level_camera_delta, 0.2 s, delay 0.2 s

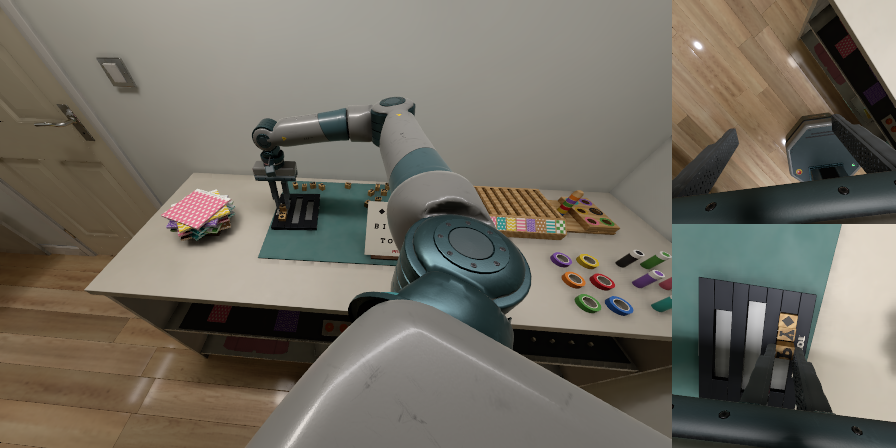R -191 537 617, 0 100 0, -100 0 2, 23. L -555 326 39, 0 100 0, 57 0 82, 128. Base. Head -55 46. Camera 589, 0 72 70, 100 0 0

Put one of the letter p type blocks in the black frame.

R500518497500500500494 L500500500500500500500 B500500500
